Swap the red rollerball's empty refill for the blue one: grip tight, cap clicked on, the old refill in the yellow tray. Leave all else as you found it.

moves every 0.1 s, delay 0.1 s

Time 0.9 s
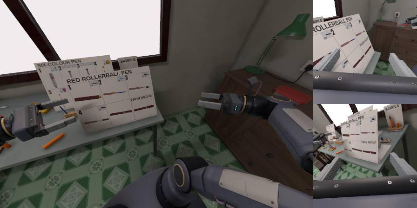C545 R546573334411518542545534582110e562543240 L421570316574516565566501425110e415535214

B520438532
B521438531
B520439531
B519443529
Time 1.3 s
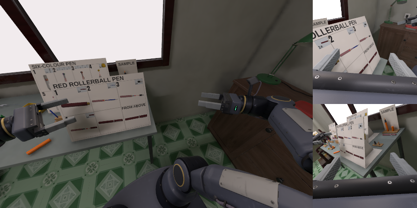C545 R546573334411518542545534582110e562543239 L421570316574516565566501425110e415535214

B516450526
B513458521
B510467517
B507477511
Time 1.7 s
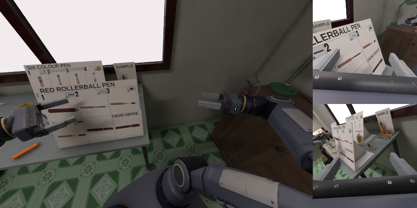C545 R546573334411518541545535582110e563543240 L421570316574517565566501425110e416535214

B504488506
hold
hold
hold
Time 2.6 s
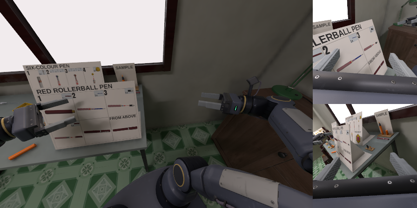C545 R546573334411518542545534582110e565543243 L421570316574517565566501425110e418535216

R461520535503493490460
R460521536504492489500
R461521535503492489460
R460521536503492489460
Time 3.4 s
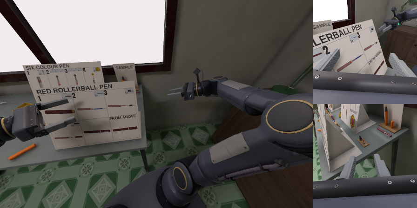C545 R514590363412541523531515594033e563535278 L421570316574517566566501425110e418535215

R461521535503491491500
R460521536503490491500
R462519535504490492500
R461520535504490492500
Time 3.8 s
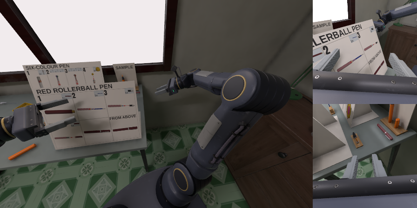C545 R497599379416553512519508598030e552536301 L421570316574517566566501425110e418535215

R462520535503490492500
R461520536502489492500
R462519536503489492500
R461520535503489493500
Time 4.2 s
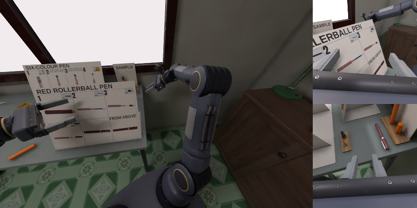C545 R481608394422562501503503600030e538544321 L421570316574517566566501425110e418535215

R463519534502489494500
R468517531502491494500
R480510519501495496500
R493503505501498499500
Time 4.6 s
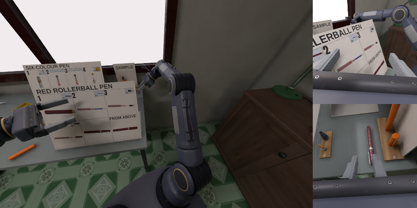C545 R465617409429570490487500599030e523561339 L421570316574517566566501425110e418535215

hold
hold
hold
hold
R501498499
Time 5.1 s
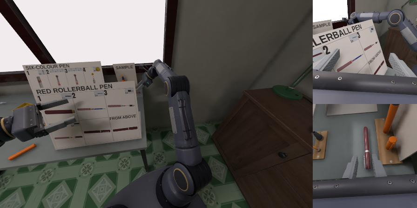C545 R463618410430571489485500599030e521564341 L421570316574517565566501425110e418535215

hold
hold
hold
R498507499
R495516499500501500500
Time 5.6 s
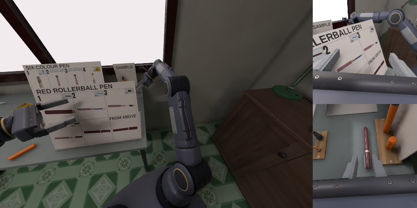C545 R463618410430571489485500599030e521563341 L421570316574517565566501425110e418535215

R493521500
R493519500
R495513500
R497509499
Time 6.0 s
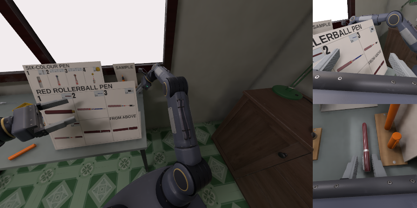C545 R461625410430571490486500599030e520566342 L421570316574517565566501425110e418535215

hold
R500501499
R500499499500500500469
hold
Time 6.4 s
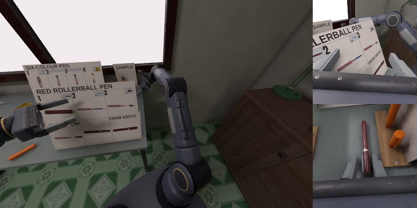C545 R460628410430571490486500599030e519566342 L421570316574517565566501425110e418535215

hold
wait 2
R501499499
hold
hold
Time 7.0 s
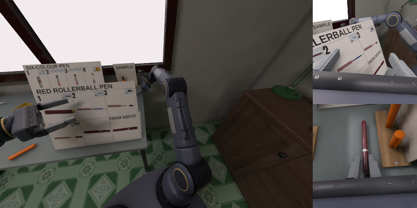C545 R460628410430571490486500599016e519566342 L421570316574517565566501425110e418535215

hold
R500494499
R500487499500501500500e496496497
R500474496499506498500
R499461492498511496500
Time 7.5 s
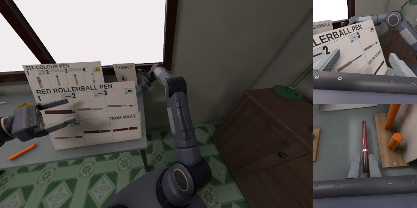C545 R460625410430571491487500599016e519566342 L421570316574517565566501425110e418535215

R498451487498515495500
R498448484498517494500
R498446482499518494500
R498447481499517495500
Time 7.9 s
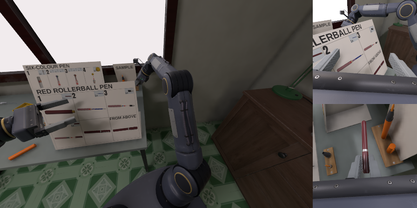C545 R459604405436576504510504599016e518552329 L421570316574516565566501425110e418535215

R500448479499517495500
R501449476499518496500
R503450472499519497500
R505453469499519497500
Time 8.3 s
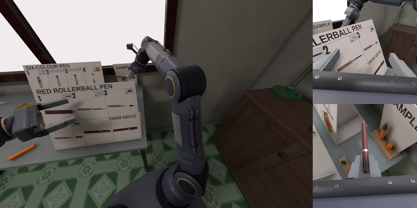C545 R459582395444580519536503593016e520541313 L421570316574516565566501425110e418535215

R507454467500518497500
R507455466500518498500
R508455465500519499500
R508457467501518499500e507493471
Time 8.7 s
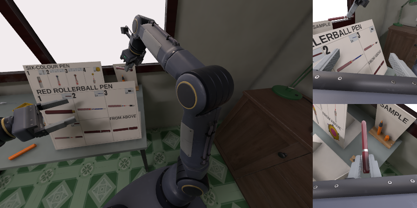C545 R461563381454582533561502580016e525533297 L421570316574516565566501425110e418535215

R506464473501514499500e501496477
R505472478501512499500e490498478
R504482485500508500500e484499480
R501490491500503500500
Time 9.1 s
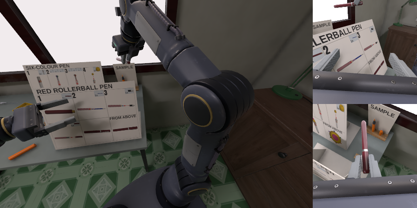C545 R464548371462582544576500565016e526531286 L421570316574516565566501425110e418535215

hold
hold
hold
hold
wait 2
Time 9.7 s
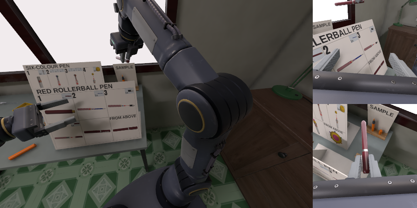C545 R464547370463582544577500564016e523531283 L421570316574516565566501425110e418535215

hold
B500501500
B500502499
B500503499
B500503499
B500503499
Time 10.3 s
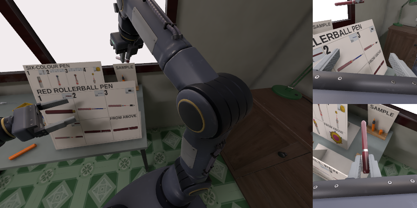C545 R464547370463582544577500564016e523531283 L421570316574516565566501425110e418535215

B500503499
B501503499
B501504499
B500504499
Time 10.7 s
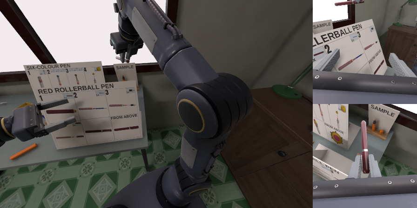C545 R464547370463582544577500564016e523531283 L421570316574516565566501425110e418535215

B500505499
B500505499
B500505499
B500505498
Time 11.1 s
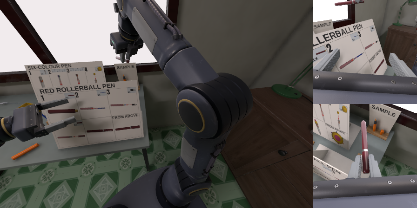C545 R464547370463582544577500564016e523531283 L421570316574516565566501425110e418535215

B501505498
B501505499
B500505499
B500506498
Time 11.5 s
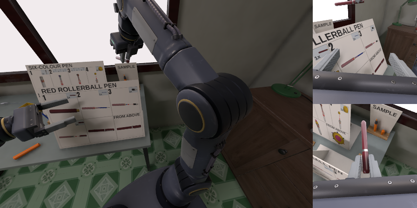C545 R464547370463582544577500564016e523531283 L421570316574516565566501425110e418535215

B500506498
B500506498
B500505499
B501505499
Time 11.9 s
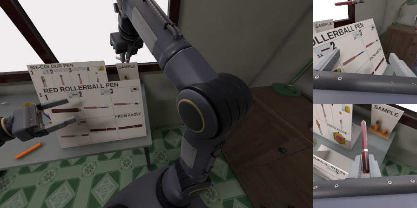C545 R464547370463582544577500564016e523531283 L421570316574516565566501425110e418535215

B501505498
B500505498
B500505499
B500505499
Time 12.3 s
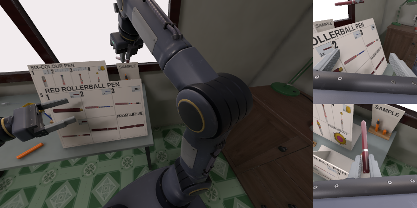C545 R464547370463582544577500564016e523531283 L421570316574516565566501425110e418535215

B500504499
B500504499
B500504499
B500503499
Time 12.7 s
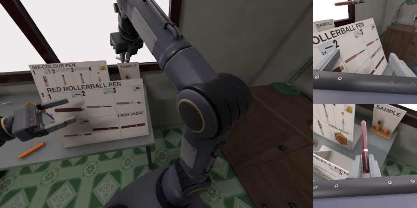C545 R464547370463582544577500564016e523531283 L421570316574516565566501425110e418535215

B500503499
B501503499
hold
B500502499
